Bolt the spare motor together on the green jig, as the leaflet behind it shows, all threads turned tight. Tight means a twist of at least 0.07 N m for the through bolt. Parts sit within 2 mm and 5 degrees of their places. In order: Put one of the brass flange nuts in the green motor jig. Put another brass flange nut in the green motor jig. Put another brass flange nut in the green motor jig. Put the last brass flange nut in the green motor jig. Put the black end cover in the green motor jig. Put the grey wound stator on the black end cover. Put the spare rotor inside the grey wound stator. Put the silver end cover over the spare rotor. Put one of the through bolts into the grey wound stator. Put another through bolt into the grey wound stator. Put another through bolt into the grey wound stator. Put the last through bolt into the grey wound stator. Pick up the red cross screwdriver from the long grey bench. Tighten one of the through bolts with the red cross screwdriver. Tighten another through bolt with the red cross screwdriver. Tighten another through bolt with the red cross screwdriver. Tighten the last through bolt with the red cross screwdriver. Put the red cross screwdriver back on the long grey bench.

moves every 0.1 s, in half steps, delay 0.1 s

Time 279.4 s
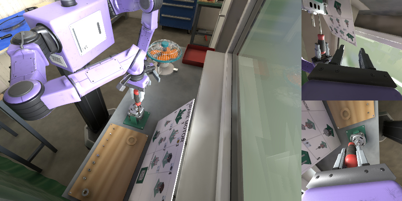C549 R484633367500600500415500553030e417578317 L505643406544506410590501544047e499558452

R501500497500648500500e498466501
R501500497500648500500
R501500497500648500500e502464506
R501500497500650500500
R499500498500650500500e500466506
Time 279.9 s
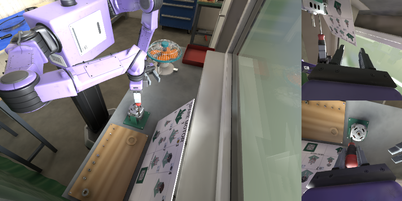C549 R485633366500600500511500599030e417570318 L505643406544506410590501544047e499558452

R499500498500640500500
R499500498500598500500
R499500498500550500500
hold
hold
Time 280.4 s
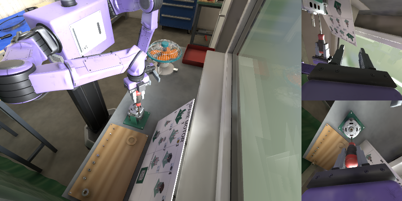C549 R485633366500600500583500556030e417563319 L505643406544506410590501544047e499558452

hold
R500496500498492501500e499510496
R500494500497478499500e499512496
R500494500500438500500
R501496502500398500500e500524496
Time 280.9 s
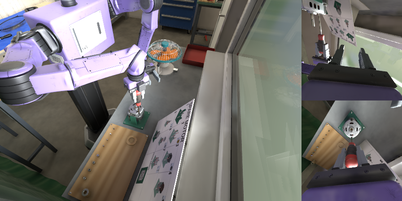C549 R485633366500600500579500561030e417564319 L505643406544506410590501544047e499558452

R501498504500368500500
R501500504500356500500e502538495
R501500502500354500500
R499500503500354500500e500540496
R499500503500354500500
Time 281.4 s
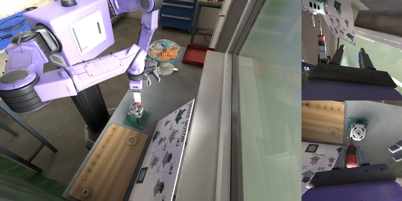C549 R485632366500600500492500600030e417570318 L505643406544506410590501544047e499558452

R497500503500354500500e499540496
R499498503500354500500
R499500503500354500500e500542500
R498500501500354500500
R496500501500354500500e498542501
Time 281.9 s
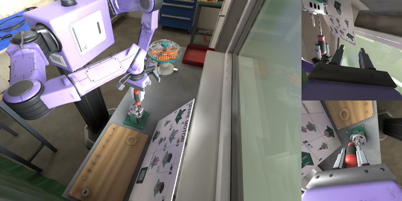C549 R485632367500600500407500538030e417578317 L505643406544506410590501544047e499558452

R496498500500354500500
R496500501500354500500e499538503
R497500499500354500500
R498500501500354500500e497540503
R499500498500354500500
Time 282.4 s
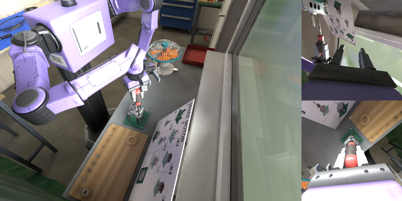C549 R484632367500600500425499434030e417586318 L505643406544506410590501544047e499558452

R499500498502354499500e496544506
R499500498502354499500
R499500498500354500500e500546511
R499500498500354500500
R499500498500362500500e501544515
